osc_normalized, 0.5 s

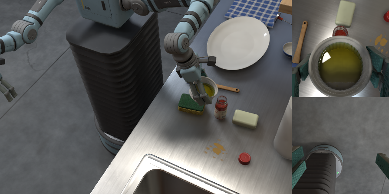R 553 -211 16, 0 0 -100, 0 -100 0, 120. L 284 585 141, -14 38 -91, 94 34 0, 87. Camera 984 843 1027, -51 -38 -77, -49 87 -10

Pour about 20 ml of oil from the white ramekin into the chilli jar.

[0.000, 0.000, 0.000, 0.000, 0.000, 0.000, -1.00, -0.018, 0.060, -0.003, -0.107, -0.042, -0.001, -0.26]
